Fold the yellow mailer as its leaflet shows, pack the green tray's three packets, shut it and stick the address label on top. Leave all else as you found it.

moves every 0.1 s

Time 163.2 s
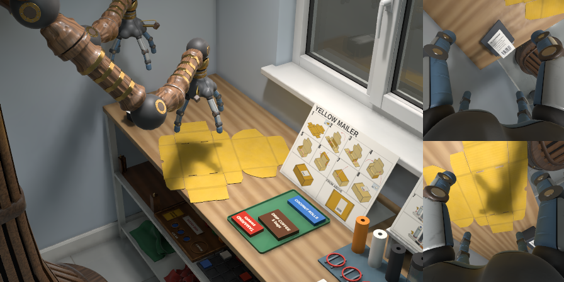C533 R486790738500600500432500574195t500390679i609500679m500609679r391500679e450725640 L415769824500600500568500426195t500610679i610500679m500390679r390500679e389705723

R498499500 L498499500t500503498i497500500r503500500
Lt500519489i492500502r508500502
Lt500521488i484500505r516500505
Lt500522486i484500504r516500504
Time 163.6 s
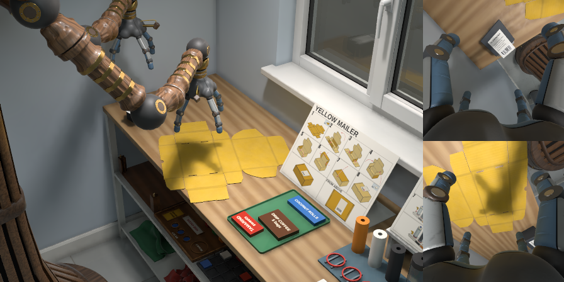C533 R486790738500600500432500574195t500390679i609500679m500609679r391500679e450725640 L415769824500600500568500426195t500628669i600500682m500390679r400500682e389705723

Lt500517488i484500504r516500504
Lt500512491i484500503r516500503
Lt500506495i484500502r516500502
Li484500501r516500501
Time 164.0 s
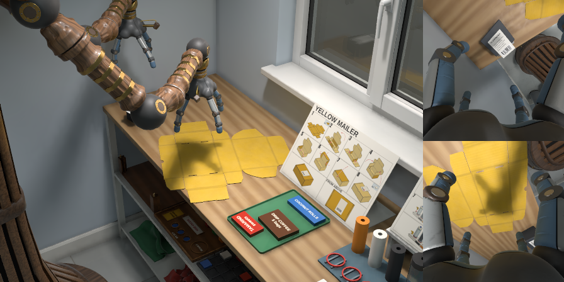C533 R486790738500600500432500574195t500390679i609500679m500609679r391500679e450725640 L415769824500600500568500426195t500642658i583500685m500390679r417500685e389705723

Li484500501r516500501
Li484500500r516500500
Li484500499r516500499
Li484500499r516500499
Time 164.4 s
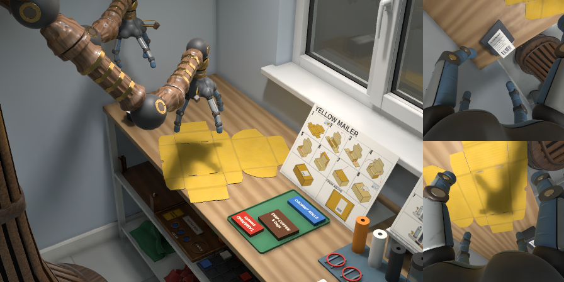C533 R486790738500600500432500574195t500390679i609500679m500609679r391500679e450725640 L415769824500600500568500426195t500642658i561500685m500390679r439500685e389705723

Li484500498r516500498
Li484500497r516500497
Li485500497r515500497
Li485500496r515500496
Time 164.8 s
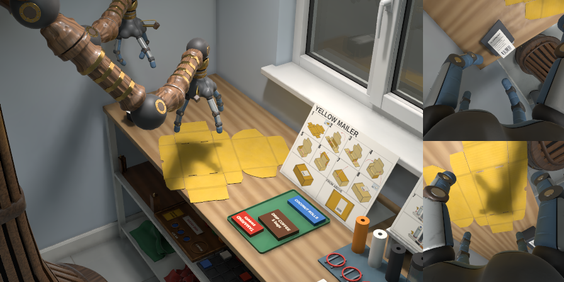C533 R486790738500600500432500574195t500390679i609500679m500609679r391500679e450725640 L415769824500600500568500426195t500642658i545500682m500390679r455500682e389705723

L497499500i485500495r513500497
Li485500495r511500497
Li486500494
Li486500494
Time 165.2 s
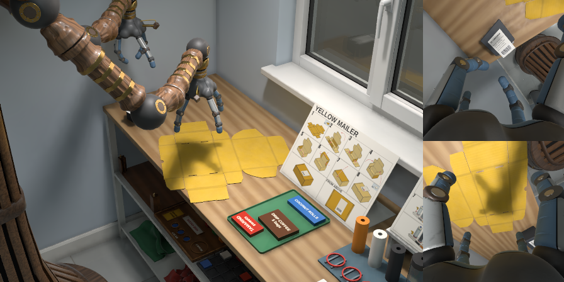C533 R486790738500600500432500574195t500390679i609500679m500609679r391500679e450725640 L414769824500600500568500426195t500642658i525500676m500390679r469500679e389705723

Li486500493
Rt500488494i499500499r501500499 Li487500493
Rt500480489i484500505r516500505 Li487500492
Rt500478487 Li488500492
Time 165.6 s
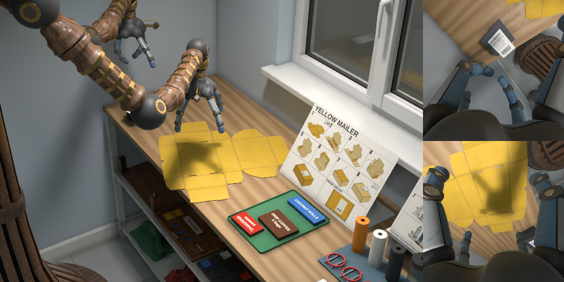C533 R486790738500600500432500574195t500380674i606500679m500609679r394500679e450725640 L414769824500600500568500426195t500642658i511500669m500390679r470500679e389705723

Rt500480486i484500504r516500504 Li488500491
Rt500485488i484500503r516500503 Li489500491
Ri484500503r516500503 Li489500490
Rt500497497i484500502r516500502 Li490500490
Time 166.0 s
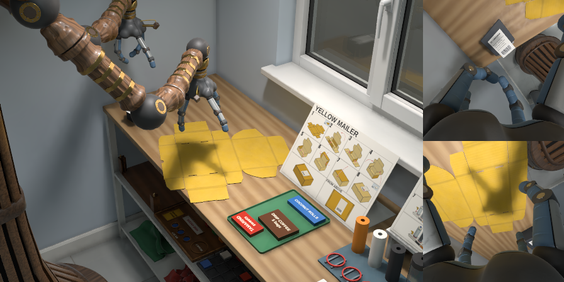C533 R486790738500600500432500574195t500358658i583500685m500609679r417500685e450725640 L414769824500600500568500426195t500642658i496500656m500390679r470500679e389705723

Ri484500501r516500501 Li490500490
Ri484500500r516500500 Li491500489
Ri484500500r516500500 Li491500489
Ri484500499r516500499 Li492500489
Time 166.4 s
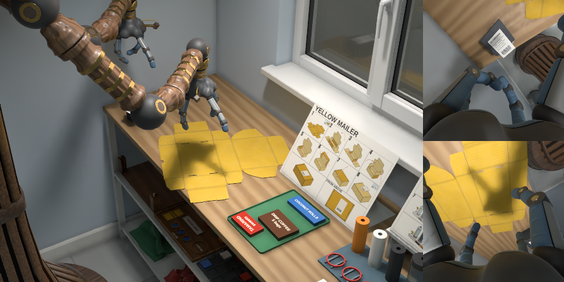C533 R486790738500600500432500574195t500359658i564500686m500609679r436500686e450725640 L414769824500600500568500426195t500642658i485500643m500390679r470500679e389705723

Ri484500499r516500499 Li492500488
Ri484500498r516500498 Li493500488
Ri484500497r516500497 Li493500488
Ri485500497r515500497 Li494500488
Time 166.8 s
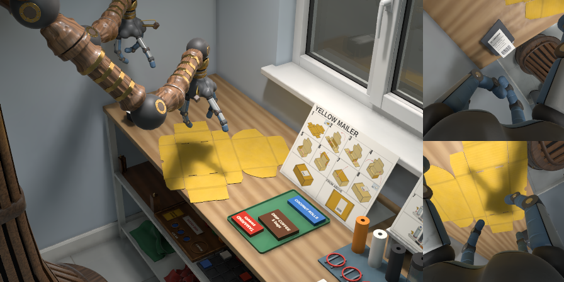C533 R486790738500600500432500574195t500359658i545500683m500609679r455500683e450725640 L414769824500600500568500426195t500642658i477500630m500390679r470500679e389705723

R498498500i485500496r515500496 Li495500489
R497498500i485500495r513500496 Li497500491
Ri485500495 Li499500493
Ri486500494 Li500500495
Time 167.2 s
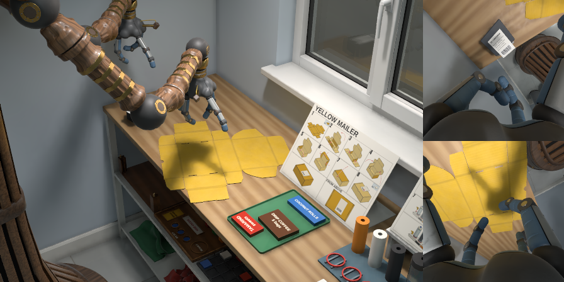C533 R486790738500600500432500574195t500359658i528500678m500609679r469500679e449726640 L414769824500600500568500426195t500642658i473500619m500390679r470500679e389705723

Ri486500494 Li501500495
Ri486500493 Li501500495
Ri487500493 Le495506505
Ri487500492 Le487516509
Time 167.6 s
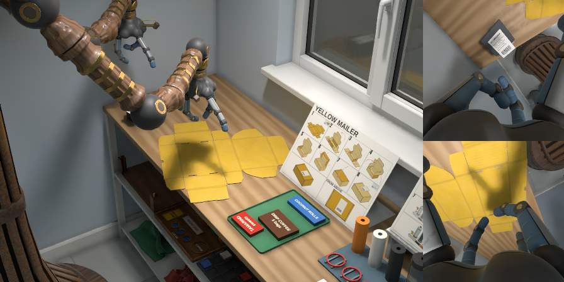C533 R486790738500600500432500574195t500359658i511500670m500609679r470500679e449726640 L414769824500600500568500426195t500642658i474500613m500390679r470500679e388706723

Ri488500492 Le481521512
Ri488500491 Le480521513
Ri489500491 Le480519514
Ri489500490 Le481517514
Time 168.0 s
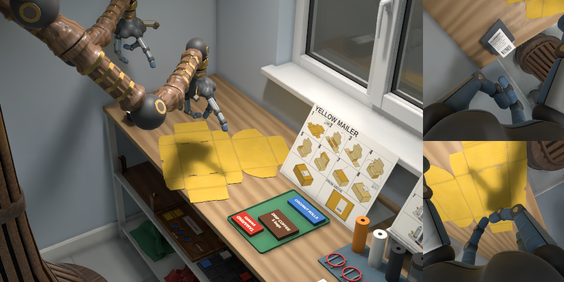C533 R485790738500600500432500574195t500359658i497500660m500609679r470500679e449726640 L414769824499600500568501426195t500642658i474500613m500390679r470500679e379716727

R499499499i489500490 Le481515515
Ri490500489 Le481515515
Ri491500489 Le482513516
Ri491500489 Le483511516
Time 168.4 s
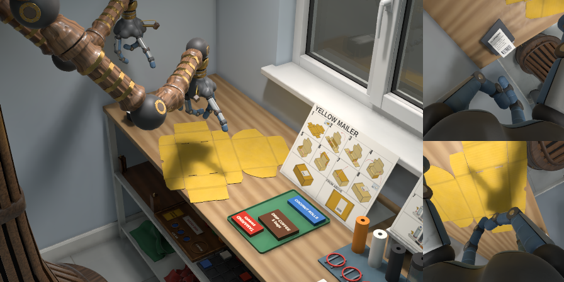C533 R486790738500600500432500574195t500359658i486500647m500609679r470500679e449726640 L414769824499600500568501426195t500642658i474500613m500390679r470500679e370723732

Ri492500489 Le484509515
Ri492500488 Le484509515
Ri493500488 Le484508516
Ri493500488 Le485506516
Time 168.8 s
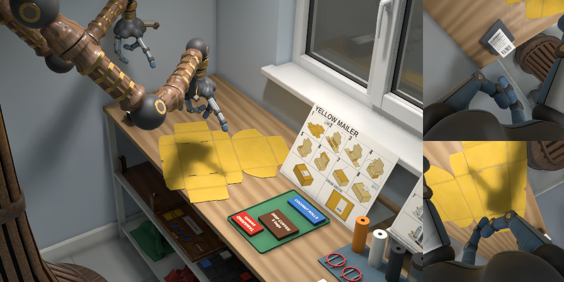C533 R486790738500600500432500574195t500359658i476500633m500609679r470500679e449726640 L414769824499600500568501426195t500642658i474500613m500390679r470500679e362728738

Ri495500490 Le486505515
Ri497500492 Le487505515
Ri499500494 Le488504515
Ri500500495 Le488503515
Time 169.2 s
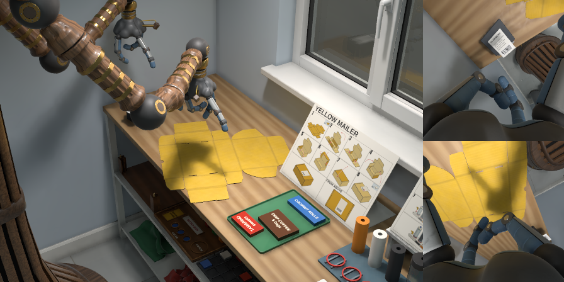C533 R486790738500600500432500574195t500359658i473500623m500609679r470500679e449726640 L414769824499600500568501426195t500642658i474500613m500390679r470500679e355731744

Ri500500495 Le489502514
Ri501500495
Ri501500495
Ri501500496
Ri501500496
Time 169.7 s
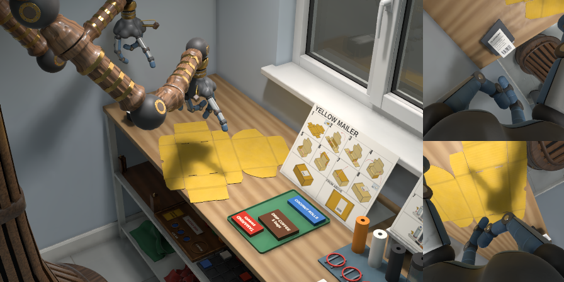C533 R486790738500600500432500574195t500359658i474500616m500609679r470500679e450726640 L414769824500600500568500426195t500642658i474500613m500390679r470500679e352732747

hold
hold
Ri500500499e495502506
Re487508510
R498499500e483510512
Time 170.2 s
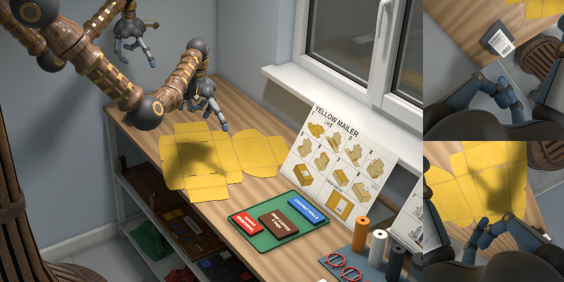C533 R486790738500600500432500574195t500359658i474500614m500609679r470500679e446728641 L414769824500600500568500426195t500642658i474500613m500390679r470500679e352732747

Re483510513
Re483508513
Re484507513
Re486506512
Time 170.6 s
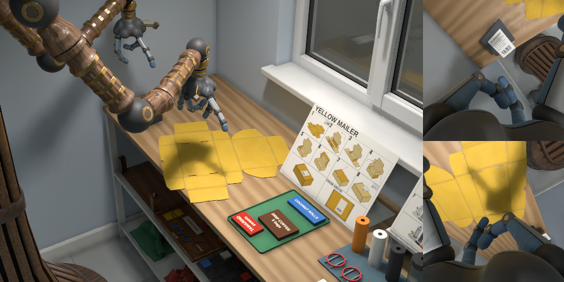C533 R486790738499600500432499574195t500359658i474500614m500609679r470500679e438732646 L414769824500600500568500426195t500642658i474500613m500390679r470500679e352732747

Re486506512
Re487505512
Re488504512
Re488503512
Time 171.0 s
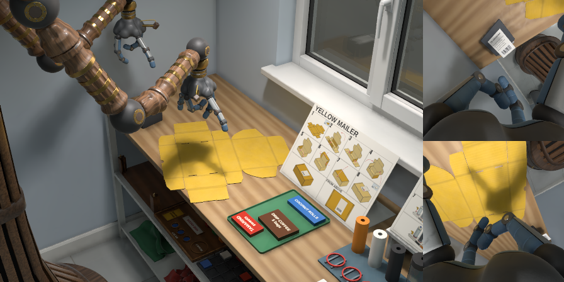C533 R485790738499600500432499574195t500359658i474500613m500609679r470500679e431735650 L414769824500600500568500426195t500642658i474500613m500390679r470500679e352732747

Re489502512
Re490502512
hold
hold
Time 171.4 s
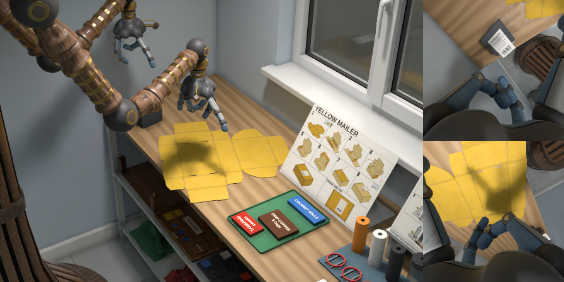C533 R485790738499600500432500574195t500359658i474500614m500609679r470500679e426737653 L414769824500600500568500426195t500642658i474500613m500390679r470500679e352732747

hold
hold
B502498498
B509490492
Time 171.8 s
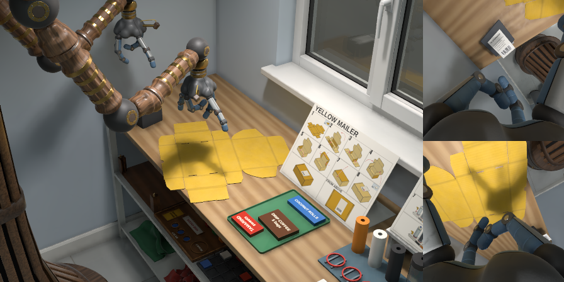C533 R486790737500600500433500574195t500359658i474500614m500609679r470500679e426737653 L415769824500600500567500426195t500642658i474500613m500390679r470500679e353732747

B518479482
B526469473
B532462467
B536458465
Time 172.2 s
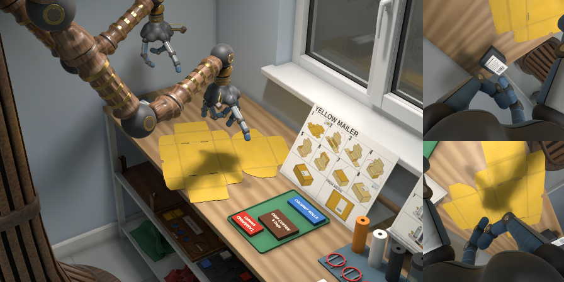C533 R512790721500600500439500580195t500359658i474500614m500609679r470500679e442736644 L449769813500600500561500420195t500642658i474500613m500390679r470500679e376731743

B535458466
B530463469
B523472475
B514483484
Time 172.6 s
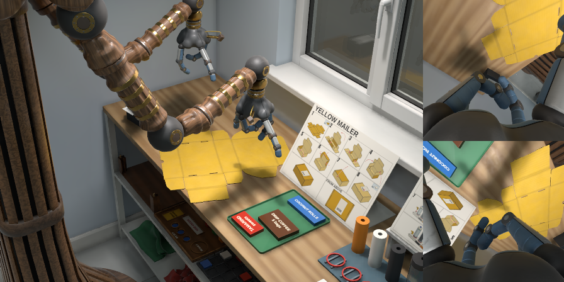C533 R535791702499600500446499584195t500359658i474500613m500609679r470500679e461737629 L480769799499600500554501416195t500642658i474500613m500390679r470500679e404732734

B505494494
hold
hold
hold
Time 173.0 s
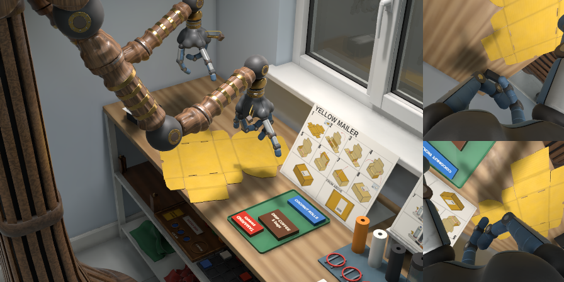C533 R535789701500600500447500585195t500359658i474500613m500609679r470500679e462737628 L480769799500600500553500415195t500642658i474500613m500390679r470500679e406732733

hold
hold
hold
hold
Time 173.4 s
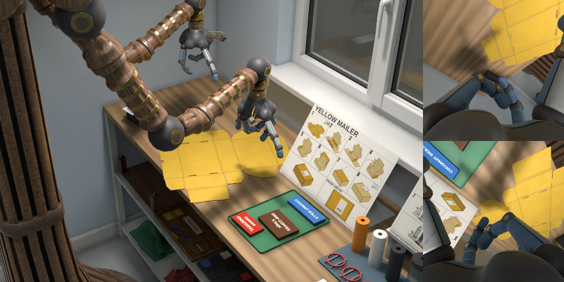C533 R537790700500600500447500585195t500359658i474500613m500609679r470500679e463737628 L482769798500600500553500415195t500642658i474500613m500390679r470500679e407732733

hold
hold
Lt500498501r507500500
Lt500482513r512500495
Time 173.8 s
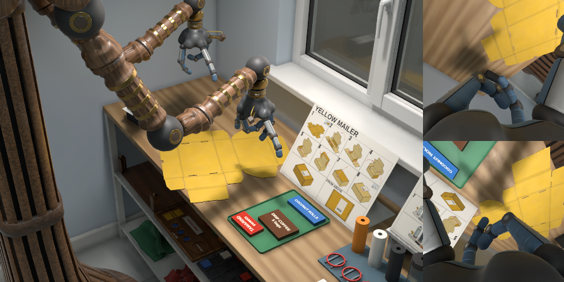C533 R536790701500600500447500585195t500359658i474500613m500609679r470500679e463737628 L481769798500600500553500415195t500641659i474500613m500390679r473500679e407732733

Lt500479515r514500493
Lt500478514r514500493
Lt500476511r513500492
Lt500473510r513500492
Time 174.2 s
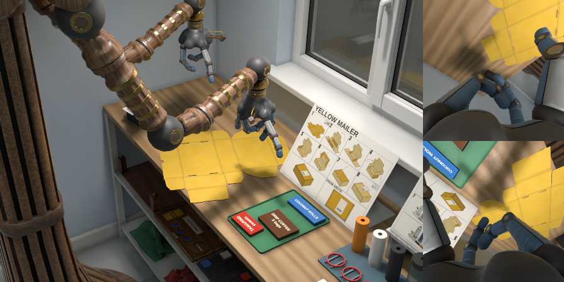C533 R536790701500600500447500585195t500359658i474500613m500609679r470500679e463737628 L482769798500600500553500415195t500611678i474500613m500390679r490500670e407732733

Lt500468508r512500491
Lt500468505r512500491
Lt500468502r511500490
Lt500468498r511500490
